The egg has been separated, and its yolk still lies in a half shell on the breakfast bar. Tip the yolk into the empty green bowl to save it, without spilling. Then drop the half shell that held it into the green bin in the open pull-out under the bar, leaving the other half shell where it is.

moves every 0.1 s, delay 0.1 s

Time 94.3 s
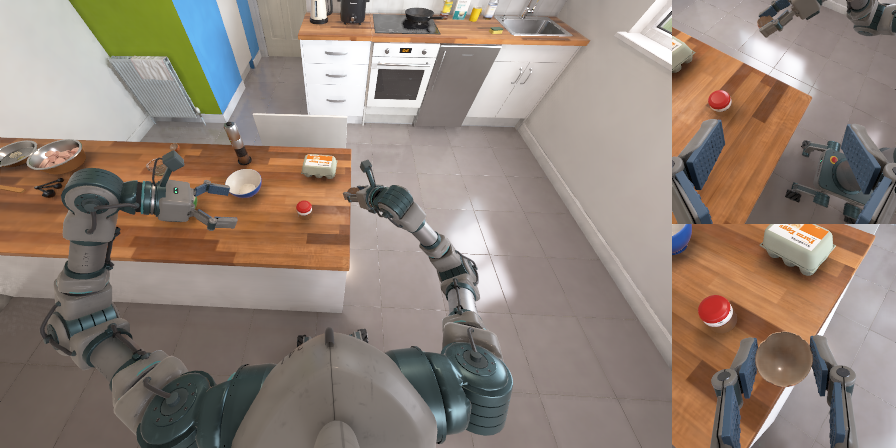C557 R518641376460562568586500551045e593659311 L442601331576556531542494409096e367629270

B500497500
B500498500
hold
B500499501
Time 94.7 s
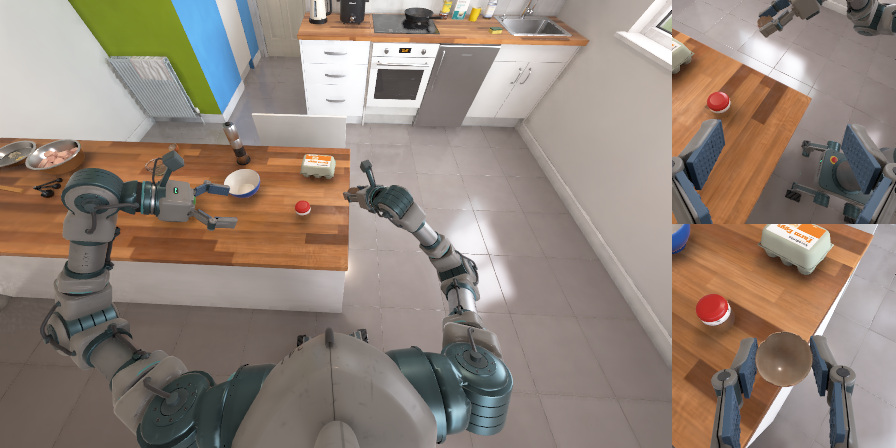C557 R518641376460562568586500551045e593659311 L442601331576556531542494409096e367629270

B500498503
B500497504
B500496506
B500495507
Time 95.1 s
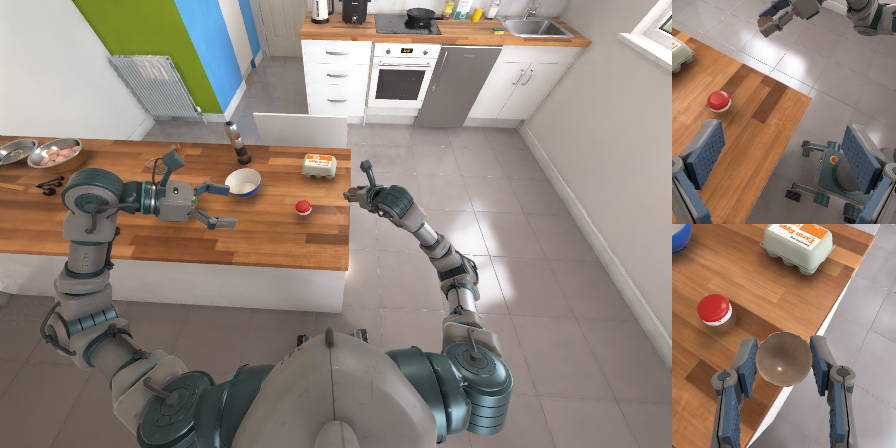C557 R518641376460562568586499551045e594659311 L442601331577556531542494409096e368629270

B500494509
B499493511
B499492512
B500491512
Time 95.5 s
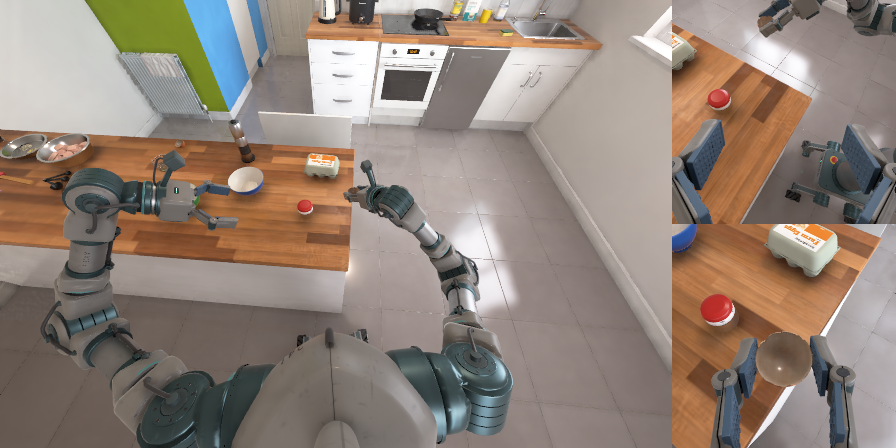C557 R518641376460562568586500551045e594659311 L442601331577556531542494409096e368629270

B500490513
B499490514
B499489515
B500489515
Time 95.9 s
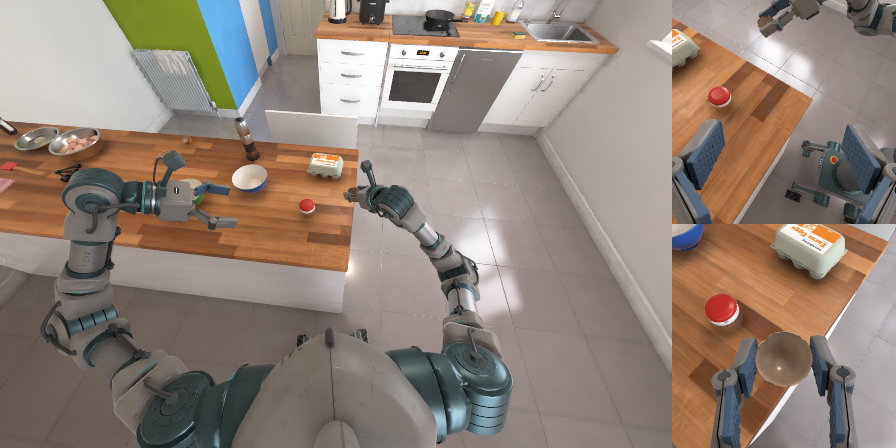C557 R518641376460562568586500551045e594659311 L442601331577556531542494409096e368629270

B500489515
B500490515
B500490515
B500490514
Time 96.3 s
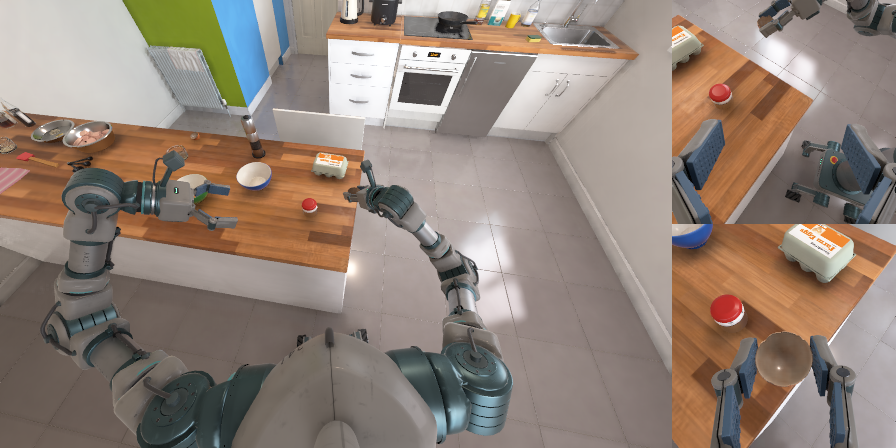C557 R518641376460562568586500551045e593659311 L442601331577556531542494409096e368629270

B499491513
B499492512
B500492511
B500493509
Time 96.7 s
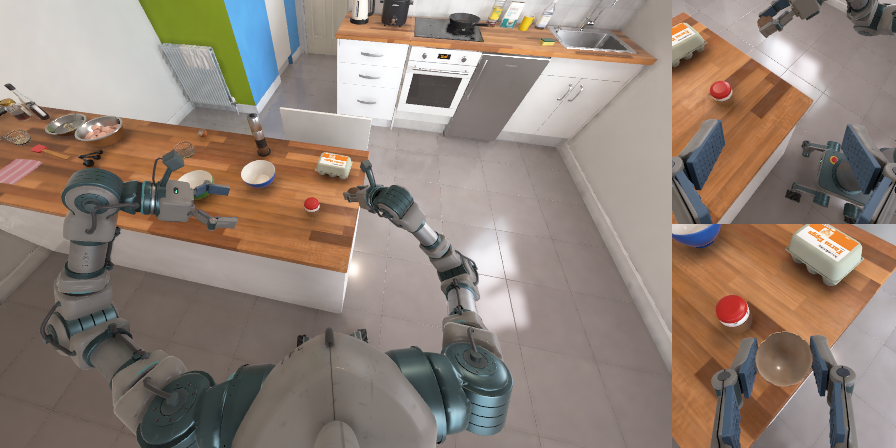C557 R518641376460562568586499551045e593659311 L442601331577556531542494409096e368629270

B500495508
B500496506
B500496504
B500498503
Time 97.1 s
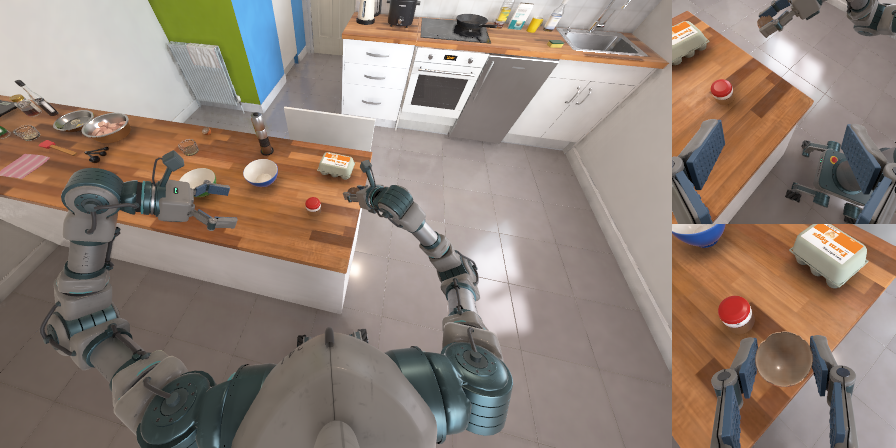C557 R518641376460562568586500551045e593659311 L442601331577556531542494409096e368629270

hold
B500499501
B499498503
B499496505
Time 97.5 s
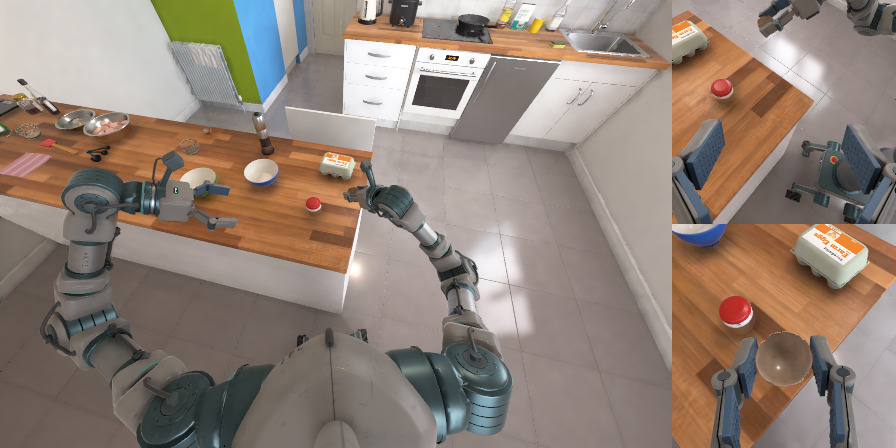C557 R518641376460562568586500551045e593659311 L442601331577556531542494409096e368629270

B500495507
B500493509
B500492510
B500492512
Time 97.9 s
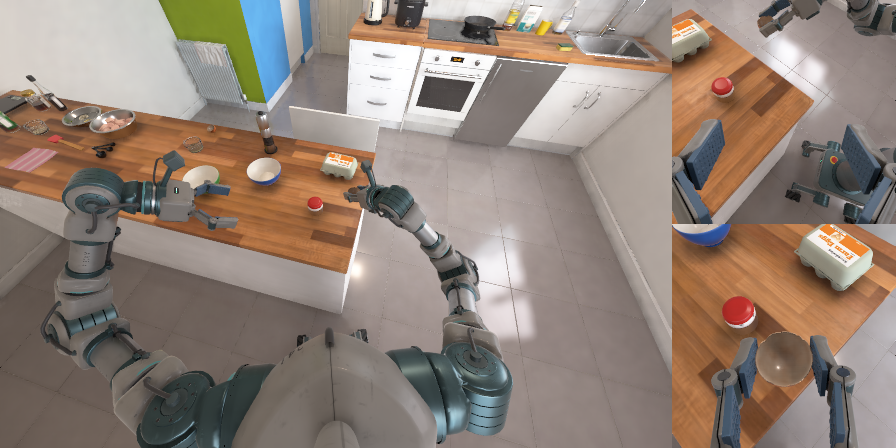C557 R519641376460562568586499551045e594659310 L443601331577556531542494409096e368629271

B500491513
B499490514
B499490515
B500490515
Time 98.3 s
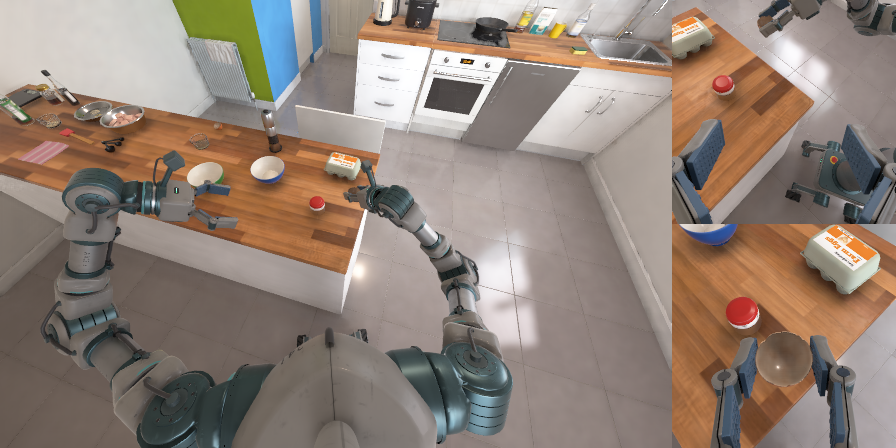C557 R518641376460562568586500551045e594659310 L442601331577556531542494409096e368629271

B500490515
B500490514
B499490514
B499490513
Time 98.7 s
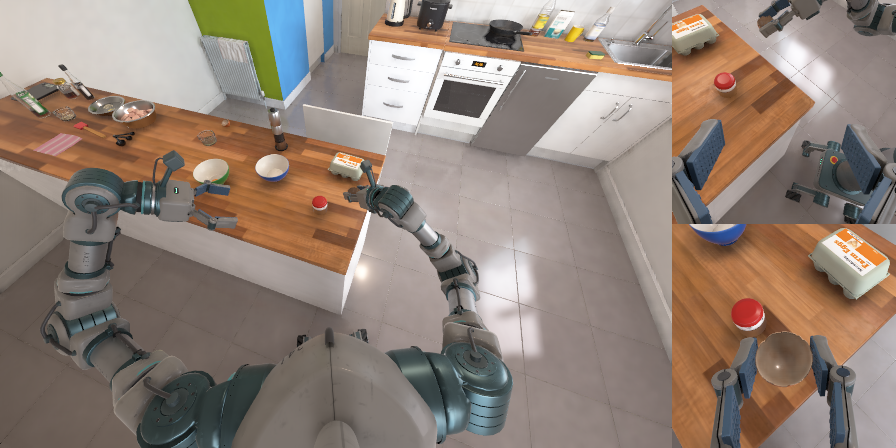C557 R518641376460562568586500551045e593659310 L442601331577556531542494409096e368629271

B500492512
B500493510
B500494508
B500495507
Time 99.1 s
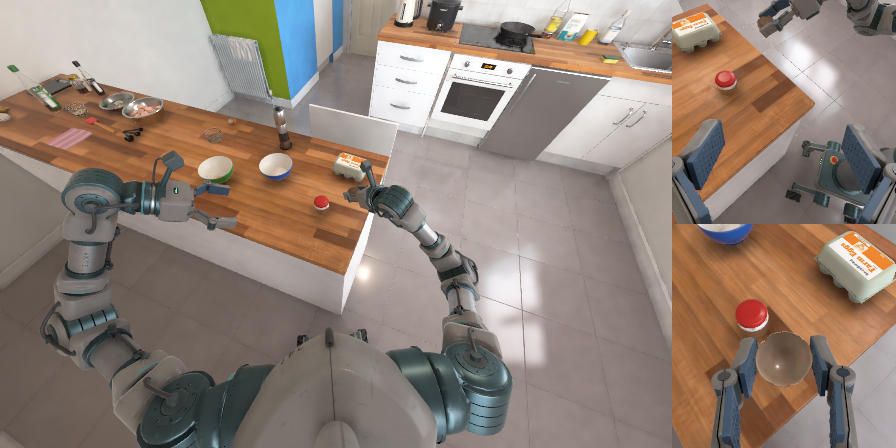C557 R518641376460562568586500551045e593659311 L442601331577556531542494409096e368629270

B500497505
B500498503
hold
B500499501
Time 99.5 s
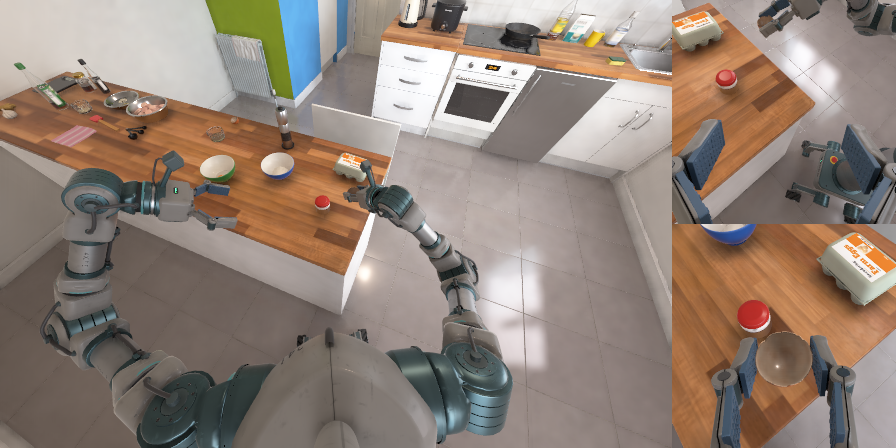C557 R518641376460562568586500551045e593659311 L442601331576556531542494409096e367629270

B499497503
B499496506
B500495508
B500493509
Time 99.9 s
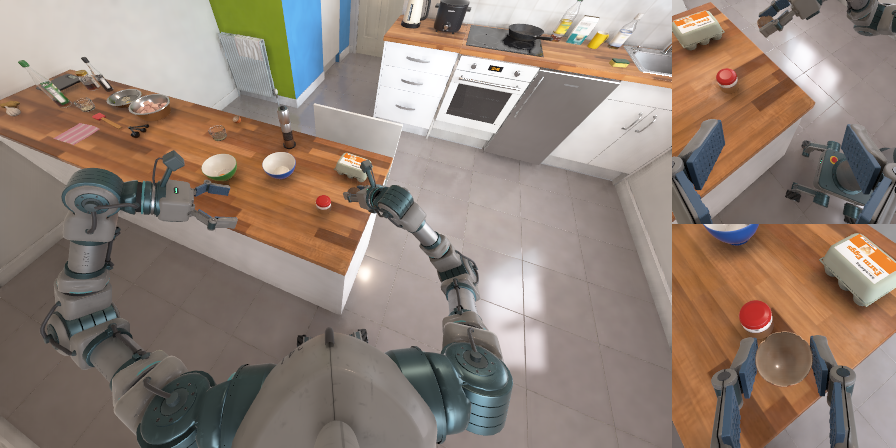C557 R518641376460562568586499551045e594659310 L442601331577556531542494409096e368629271

B500492510
B500491512
B500491513
B499490514
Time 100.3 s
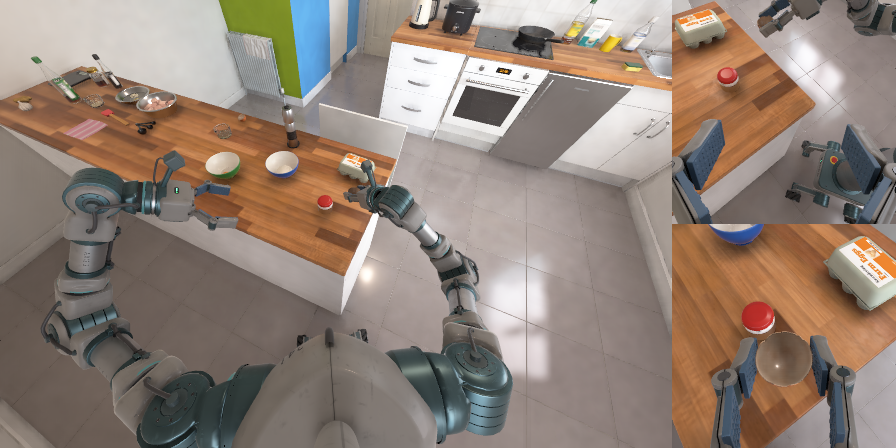C557 R518641376460562568586500551045e594659310 L443601331577556531542494409096e368629271

B499490515
B500490515
B500490515
B499490514
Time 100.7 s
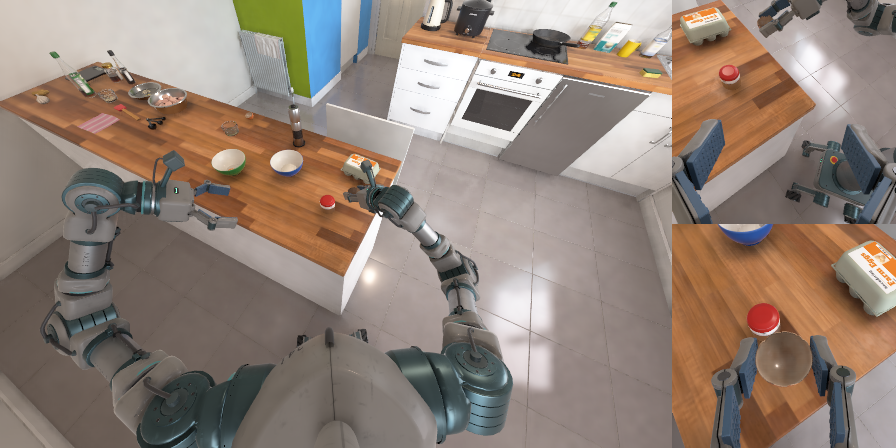C557 R518641376460562568586500551045e593659310 L442601331577556531542494409096e368629271

B499490514
B500491513
B500492511
B500493510
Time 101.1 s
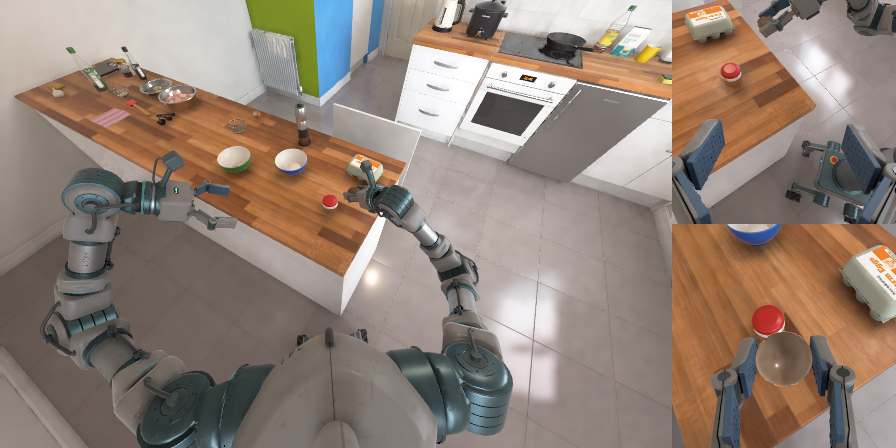C557 R518641376460562568586500551045e593659311 L442601331576556531542494409096e368629270

B500494509
B500495507
B500496504
B500498502
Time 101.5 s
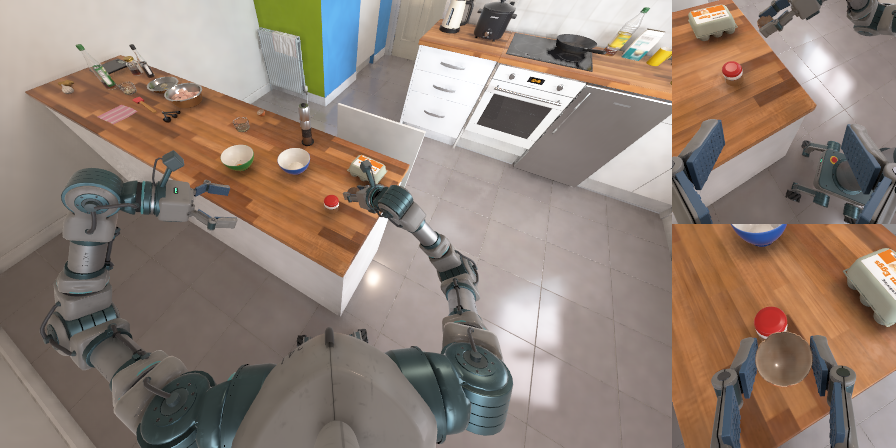C557 R518641376460562568586500551045e593659311 L442601331577556531542494409096e368629270

hold
B500499502
B500498504
B499496506
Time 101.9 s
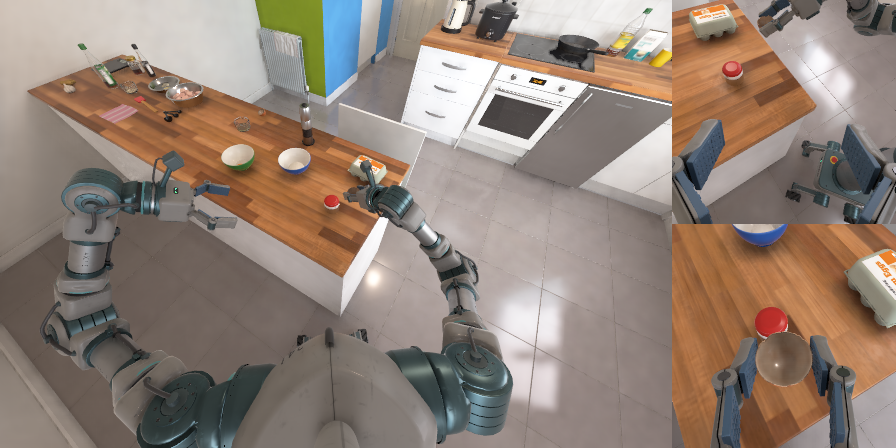C557 R518641376460562568586499551045e594659311 L442601331577556531542494409096e368629270

B499494507
B500493509
B500492511
B500491513
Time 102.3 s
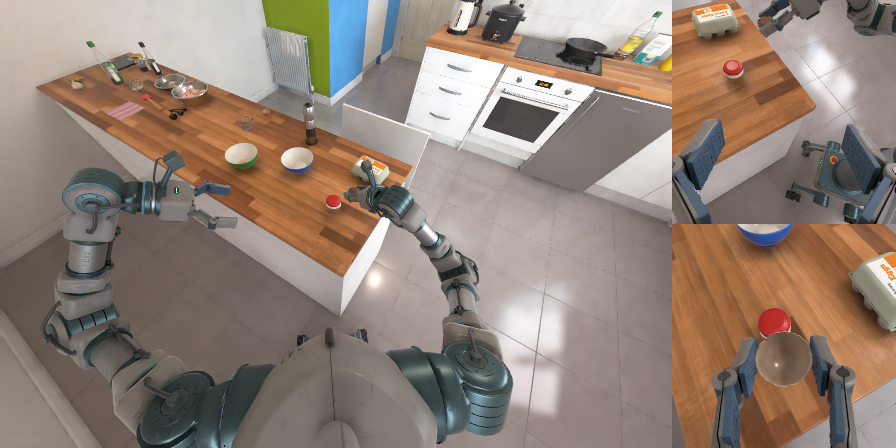C557 R518641376460562568586499551045e594659310 L443601331577556531542494409096e368629271

B500491513
B500490514
B499490515
B499490515
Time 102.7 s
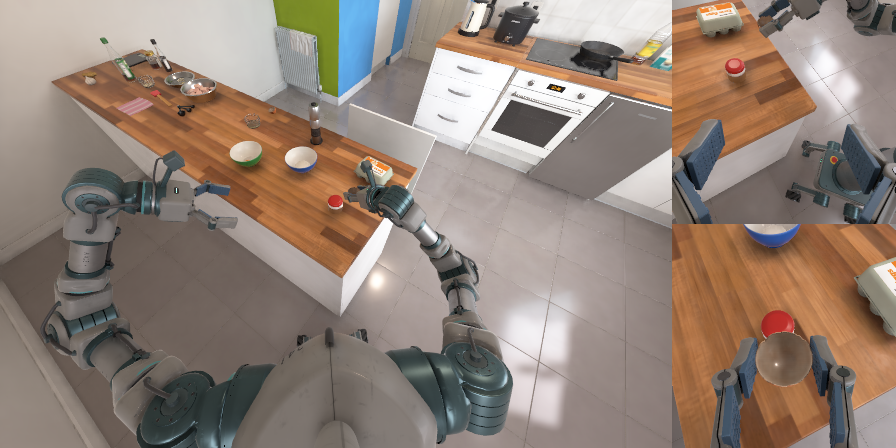C557 R518641376460562568586500551045e594659311 L442601331577556531542494409096e368629270

B500490514
B500489514
B499490514
B499491513
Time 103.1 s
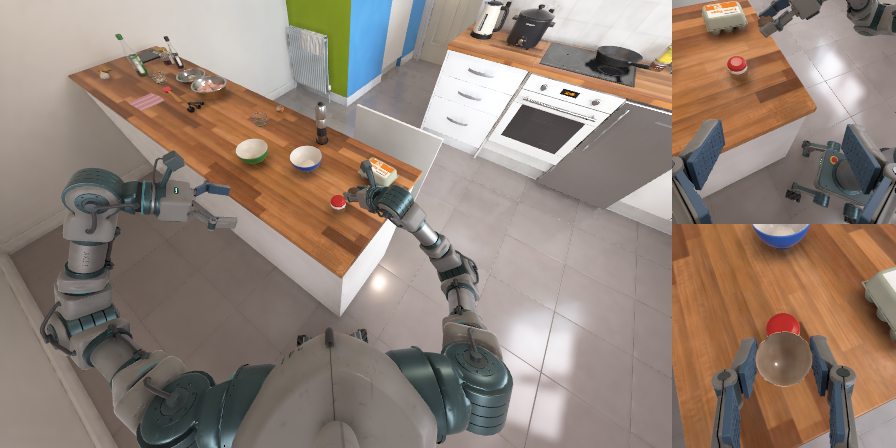C557 R518641376460562568586500551045e594659310 L442601331577556531542494409096e368629271

B500492511
B500493510
B500495508
B500496506
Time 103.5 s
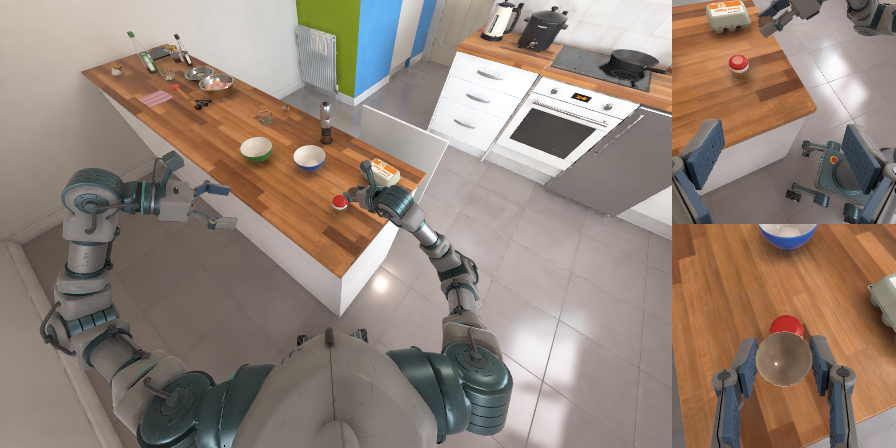C557 R518641376460562568586500551045e593659310 L442601331576556531542494409096e367629270

B500497504
hold
B500499501
B500498502
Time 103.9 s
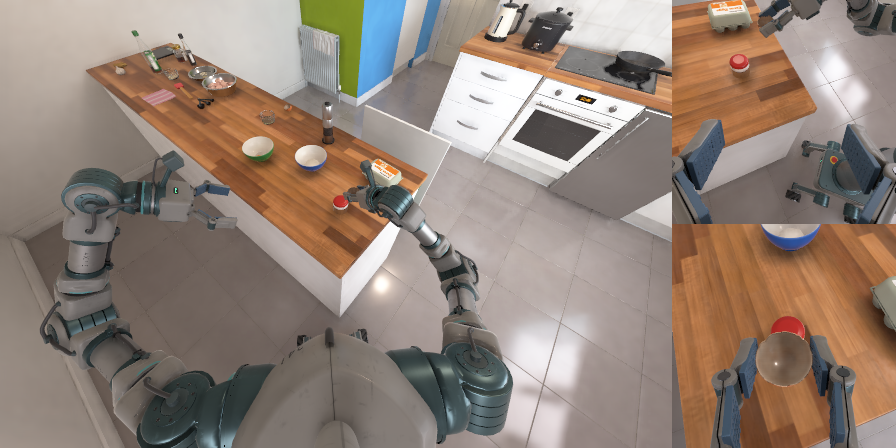C557 R518641376460562568586500551045e593659311 L442601331576556531542494409096e367629270

B500497504
B500496506
B500494508
B499493510
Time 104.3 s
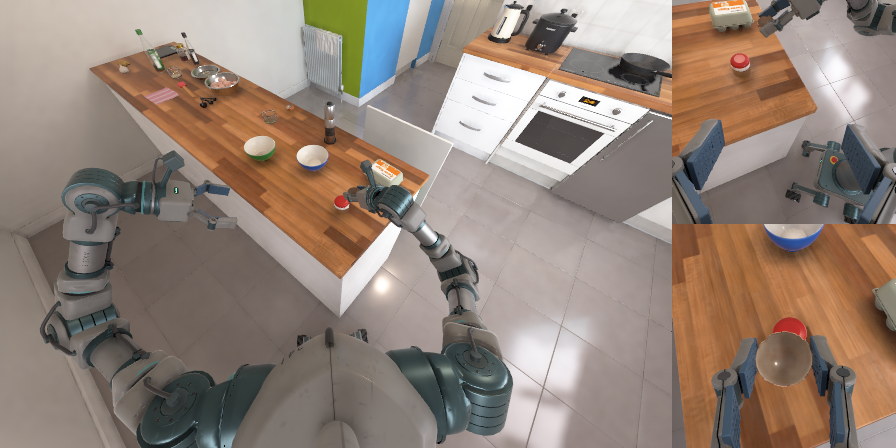C557 R518641376460562568586499551045e594659310 L442601331577556531542494409096e368629270

B499492511
B500491512
B500490514
B500490515
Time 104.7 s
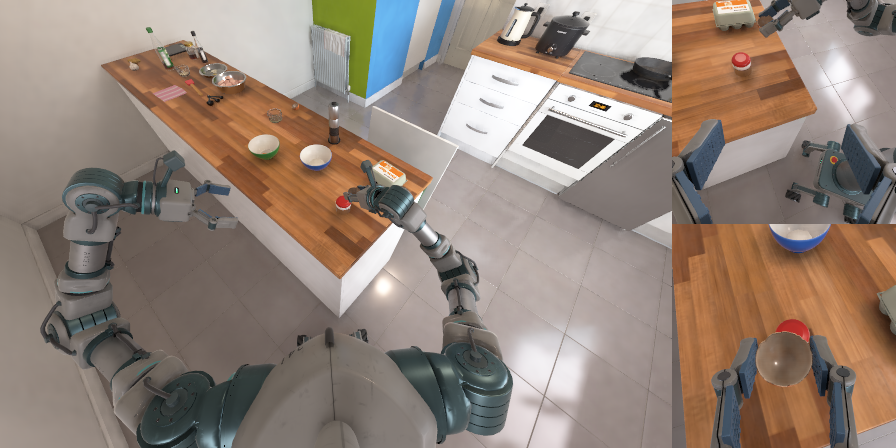C557 R518641376460562568586500551045e594659311 L442601331577556531542494409096e368629270

B499490515
B499490514
B500490514
B500490514
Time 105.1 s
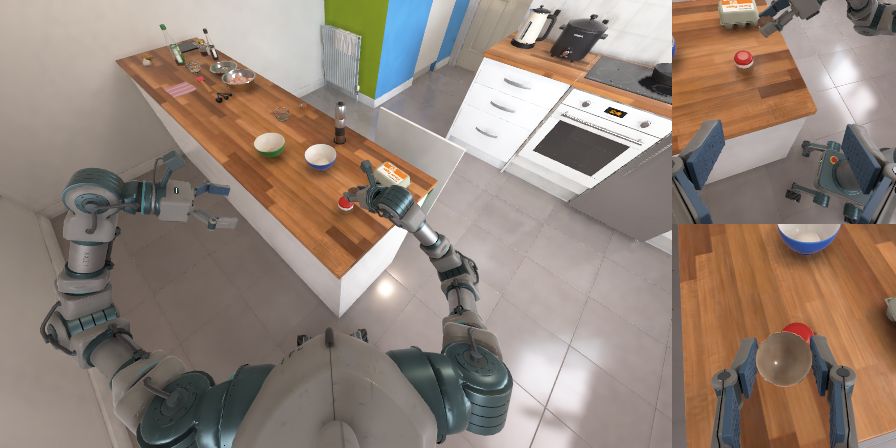C557 R518641376460562568586500551045e594659311 L442601331577556531542494409096e368629270

L501499500 B500490514
B500491513
B500492511
B499493509
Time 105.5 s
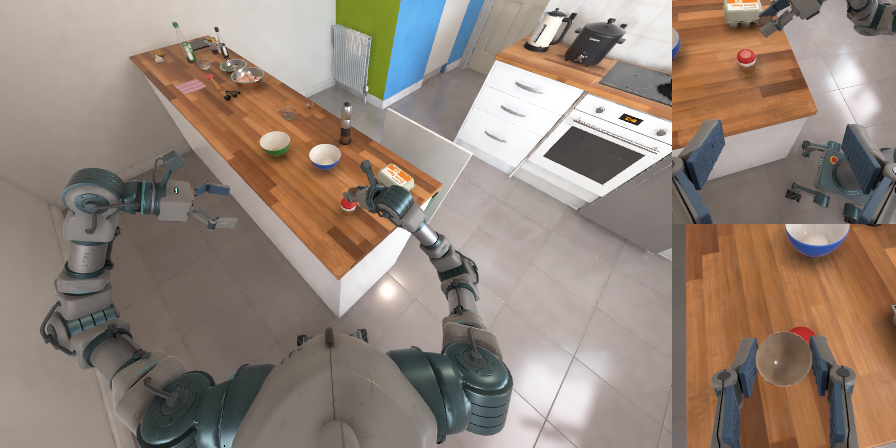C557 R518641376460562568586500551045e593659311 L442601331577556531542494409096e368629270

B499495508
B500496506
B500497504
hold
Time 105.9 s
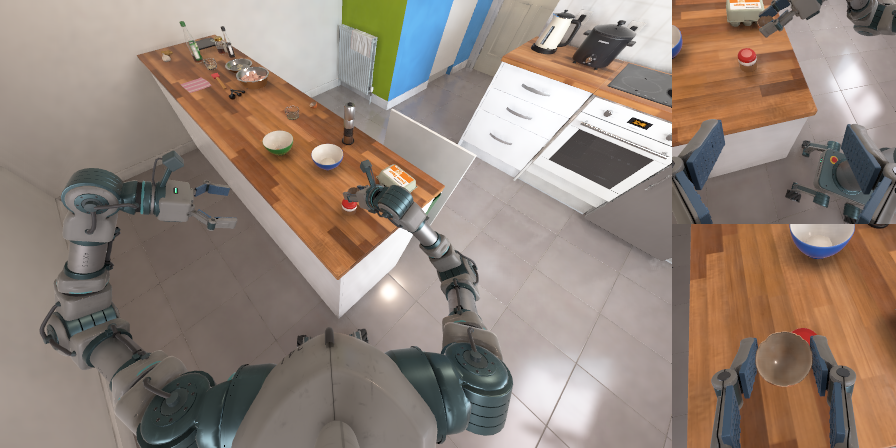C557 R518641376460562568586500551045e593659311 L442601331576556531542494409096e367629270

B500499501
B500499502
B500497504
B500496507
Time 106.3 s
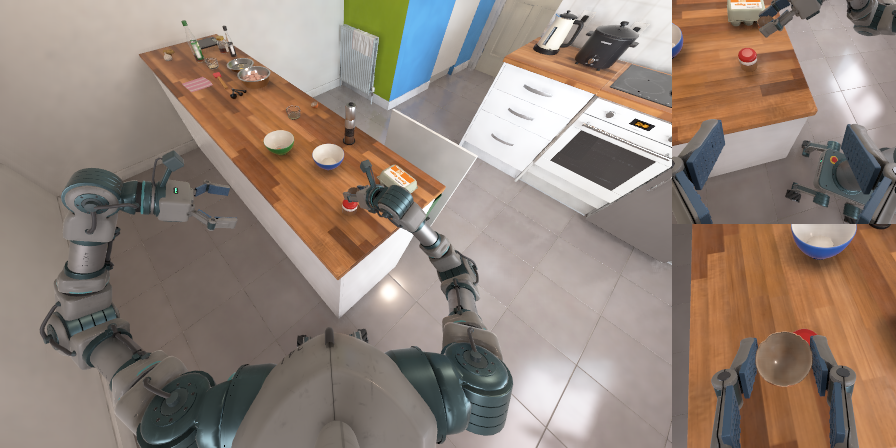C557 R518641376460562568586499551045e594659311 L442601331577556531542494409096e368629270

B500494508
B500493510
B499492511
B499491513
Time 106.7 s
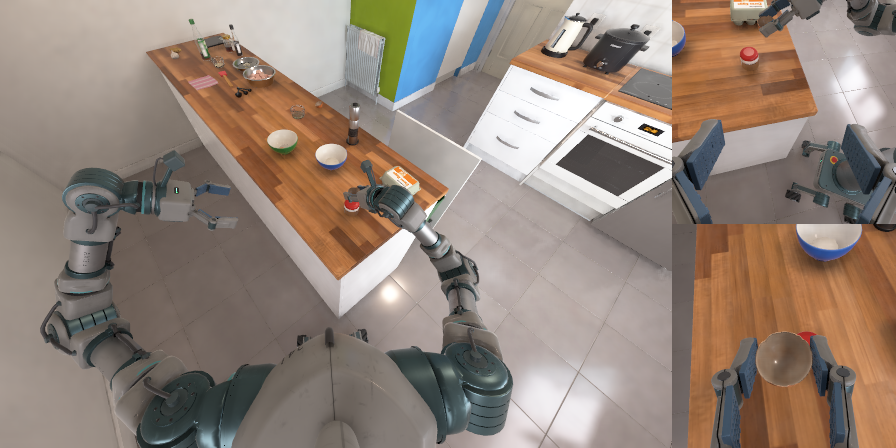C557 R518641376460562568586500551045e594659310 L442601331577556531542494409096e368629271

B500490514
B500490514
B500490514
B499490515
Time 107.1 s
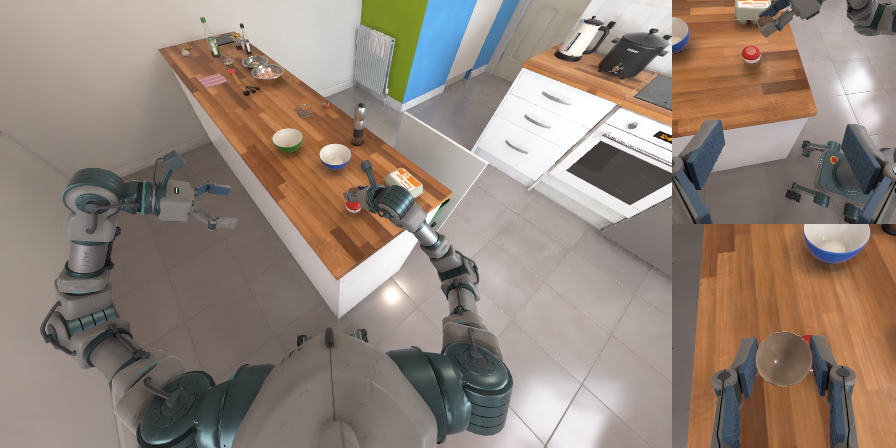C557 R518641376460562568586500551045e594659310 L442601331577556531542494409096e368629270

B499489515
B500490514
B500490513
B500491513
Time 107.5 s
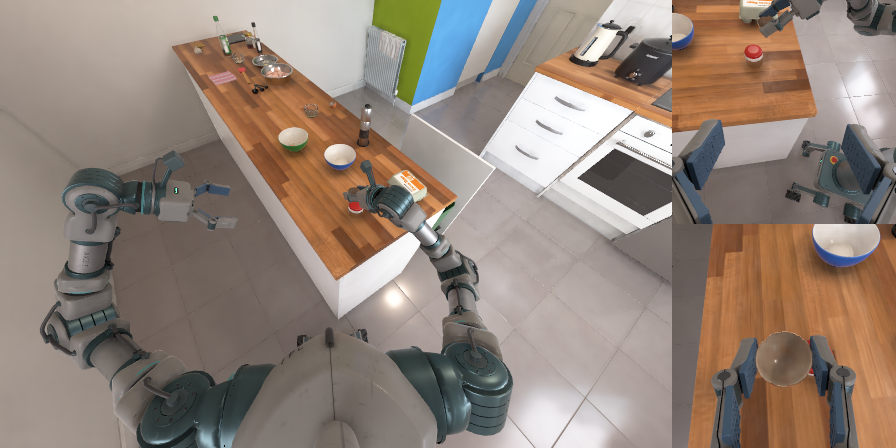C557 R518641376460562568586500551045e593659310 L442601331577556531542494409096e367629271

B500492512
B500494510
B499494508
B499495506
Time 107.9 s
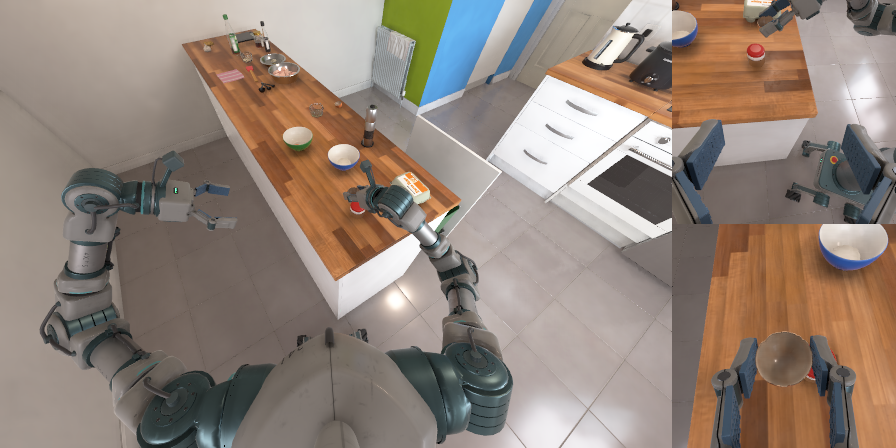C557 R518641376460562568586500551045e593659310 L442601331576556531542494409096e367629270

B500497504
hold
B500499501
B500498502
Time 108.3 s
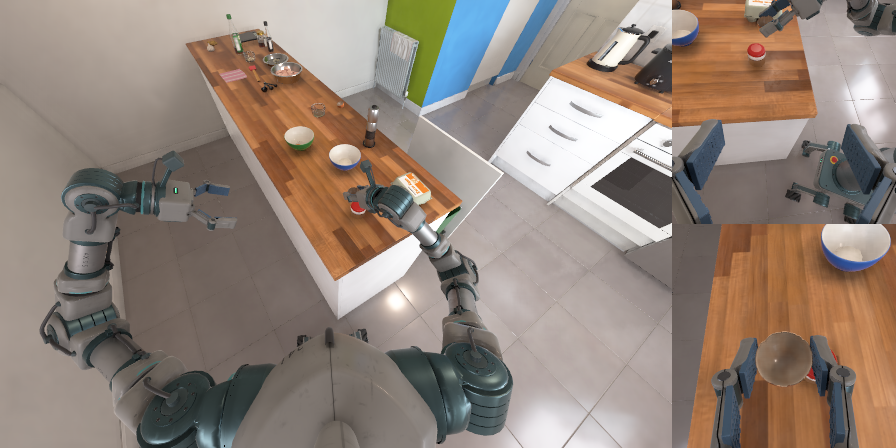C557 R518641376460562568586500551045e593659311 L442601331576556531542494409096e367629270

B500497504
B500496506
B500495508
B500493509
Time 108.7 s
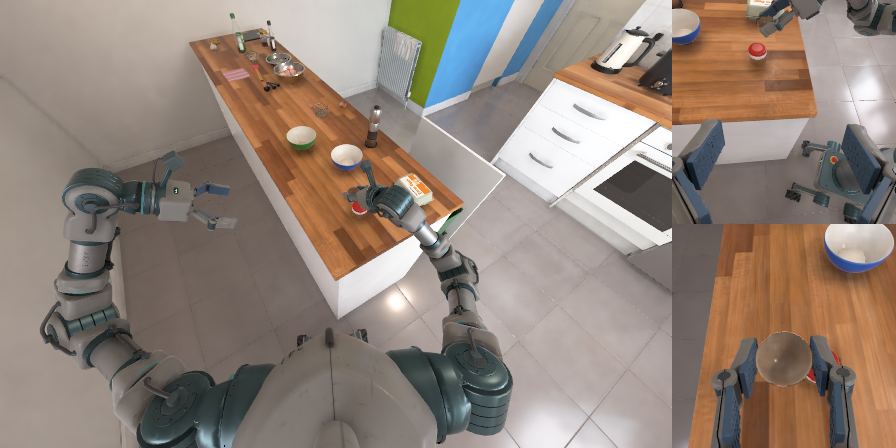C557 R518641376460562568586499551045e594659311 L442601331577556531542494409096e368629270

B499492511
B499491512
B500491513
B500491514
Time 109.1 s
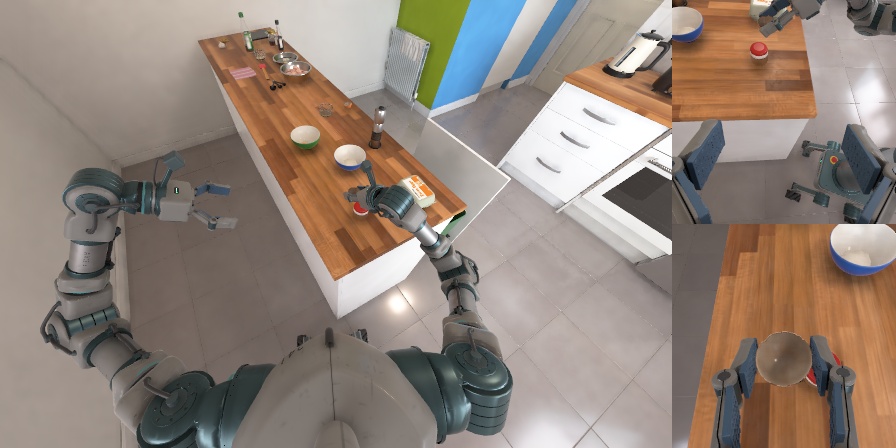C557 R518641376460562568586500551045e594659310 L442601331577556531542494409096e368629271

B499490515
B499489515
B500489515
B500490514
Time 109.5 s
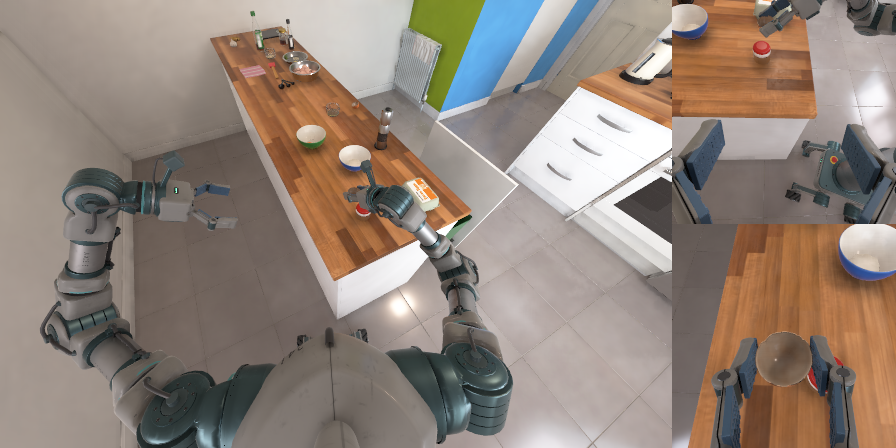C557 R518641376460562568586499551045e594659311 L442601331577556531542494409096e368629270

B500490513
B500491513
B500492512
B499493511
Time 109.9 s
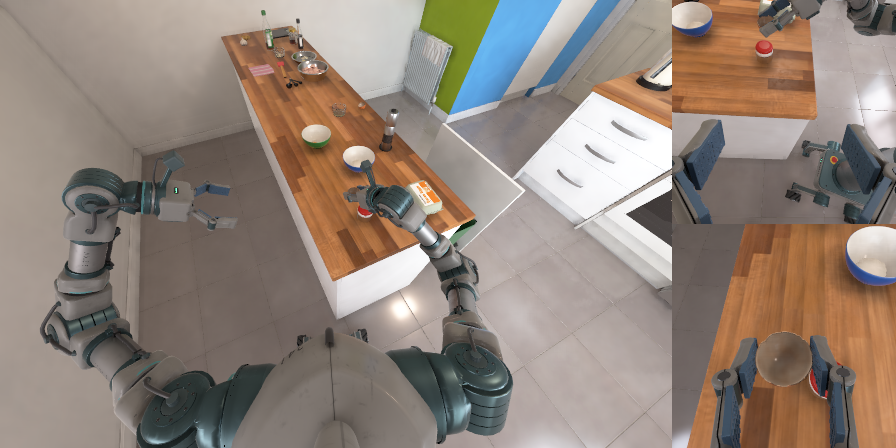C557 R518641376460562568586500551045e593659310 L442601331576556531542494409096e367629270

B499494509
B500495507
B500496505
hold
